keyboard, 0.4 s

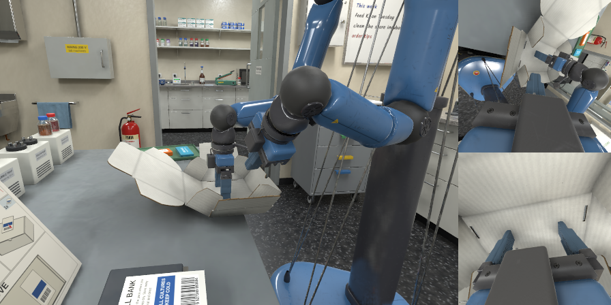R -14 357 751, 0 100 0, -20 0 98, 93. L 56 198 554, -27 74 61, -30 -67 68, 0. Base. Camera 1152, 1 30 95, 100 -2 0

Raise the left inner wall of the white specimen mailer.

L> a5 f4 w6 k4 e6 j2 z40
